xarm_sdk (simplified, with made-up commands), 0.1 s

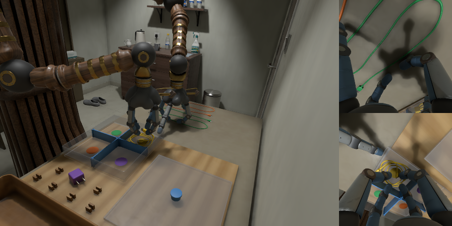R 582 -28 75, 0 0 -100, -14 -99 0, 35, tips 0 -27 179, 27 0 179, 0 27 179, -27 0 179. L 612 202 9, 0 0 -100, 100 1 0, 34, tips 0 27 162, 146 0 157, 0 -27 163, -146 0 157. Base. Camera 950 -591 483, -37 81 -45, 89 44 7
right.set_servo_cartesian([581.9, -27.9, 75.1, 179.9, 0.2, -8.0])
right.set_gripper_position(153)
right.move_thumb(0.0, -27.4, 178.9)
right.move_index(26.9, -0.1, 178.9)
right.move_middle(-0.1, 27.3, 179.2)
right.move_ring(-26.6, -0.1, 179.0)
left.set_servo_cartesian([612.3, 202.2, 8.9, 180.0, 0.3, 90.8])
left.set_gripper_position(147)
left.move_thumb(0.0, 26.8, 162.4)
left.move_index(146.4, 0.4, 157.2)
left.move_middle(0.0, -26.7, 162.9)
left.move_ring(-146.3, 0.1, 157.2)
base.move(0.0, 0.0, 0.0)

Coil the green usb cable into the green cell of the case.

right.set_servo_cartesian([582.7, -28.4, 84.4, 179.9, 0.3, -5.0])
right.set_gripper_position(155)
right.move_thumb(0.0, -27.7, 179.0)
right.move_index(27.4, -0.1, 179.5)
right.move_middle(-0.1, 27.6, 179.3)
right.move_ring(-27.1, -0.2, 179.2)
left.set_servo_cartesian([612.7, 201.9, 8.5, 180.0, 0.3, 90.8])
left.move_thumb(0.0, 26.2, 162.5)
left.move_index(146.5, 0.4, 157.0)
left.move_middle(0.0, -26.4, 162.5)
left.move_ring(-146.1, -0.4, 157.4)
